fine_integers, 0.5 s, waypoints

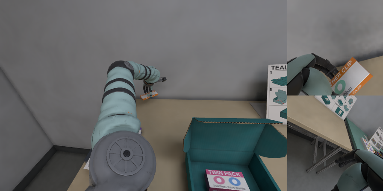R 430 -298 163, 0 0 -100, 90 43 0, 81, tips 13 -11 103, 18 89 104, 3 90 105. L 317 817 99, 0 0 -100, 10 -99 0, 43, tips 13 -7 105, 18 -62 105, 4 -62 105. Base. Head 71 29. Camera 83 87 553, 23 83 -51, 94 -32 -11
42986,-29848,16293,16798,26524,-32,8060,1277,-1069,10319,1760,8904,10419,342,8994,10529,31697,81726,9939,-31338,-1588,74,4287,1269,-656,10459,1788,-6156,10518,374,-6249,10481,0,0,0,12407,5055

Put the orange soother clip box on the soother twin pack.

42979,-29823,16304,16803,26533,-5,8060,1323,-1072,10300,1819,8930,10438,392,9005,10511,31687,81746,9918,-31340,-1592,71,2783,1368,-2153,10326,1746,-5060,10271,372,-5873,10390,20,-1056,863,12404,5055
